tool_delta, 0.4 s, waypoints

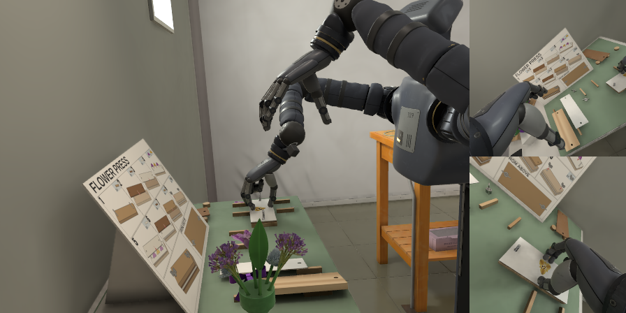R 47 379 1059, 0 100 0, -100 1 -4, 36, tips 15 21 124, 24 72 125, 6 72 125, -10 40 66, -22 39 59. L 114 102 750, 0 100 0, 100 0 -3, 96, tips 15 12 123, 21 -106 124, 4 -106 125, -13 -107 122, -28 -104 102. Base. Camera 423, -2 21 98, 100 8 0

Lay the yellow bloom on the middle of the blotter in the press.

R499500463500500500501t500500500i500500500m501500500r500499500l500500500 L500500500500500500500 B500500500
